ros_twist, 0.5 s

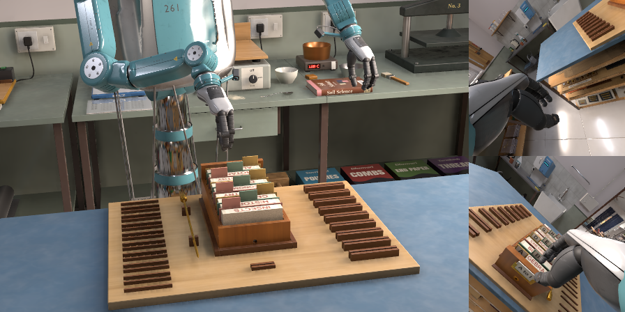R 548 -158 157, 14 0 -99, 94 -33 13, 27, tips 14 21 124, 21 54 125, 4 71 125. L 423 401 181, 0 0 -100, -100 0 0, 29, tips 15 -25 124, 21 -69 125, 4 -69 125. Base. Camera 1792 -977 690, -77 52 -36, 57 82 -3

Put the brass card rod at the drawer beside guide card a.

right_twist: {linear: {x: 0.000, y: 0.000, z: 0.021}, angular: {x: 0.00, y: 0.00, z: 0.00}}
right_gripper: {position: 0.026}
right_thumb: {thumb_x: 0.000, thumb_y: 0.000, thumb_z: 0.000}
right_index: {index_x: 0.000, index_y: 0.000, index_z: 0.000}
right_middle: {middle_x: 0.000, middle_y: 0.000, middle_z: 0.000}
left_twist: {linear: {x: 0.000, y: 0.000, z: 0.000}, angular: {x: 0.00, y: 0.00, z: 0.00}}
left_gripper: {position: 0.029}
left_thumb: {thumb_x: 0.000, thumb_y: 0.000, thumb_z: 0.000}
left_index: {index_x: 0.000, index_y: 0.000, index_z: 0.000}
left_middle: {middle_x: 0.000, middle_y: 0.000, middle_z: 0.000}
cmd_vel: {linear: {x: 0.000, y: 0.000}, angular: {z: 0.000}}
